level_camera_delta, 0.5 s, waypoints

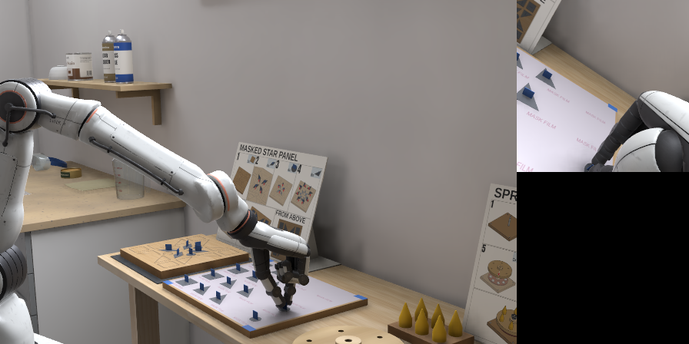R 40 519 1447, 10 99 5, 89 -11 44, 0, tips 22 58 176, 24 75 178, 9 62 94, -14 58 84, -30 58 76. Base. Camera 563, 0 17 99, 100 3 0

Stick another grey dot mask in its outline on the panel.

R461464556500470500500t501509497i501491497m500501496r499502496l500501497
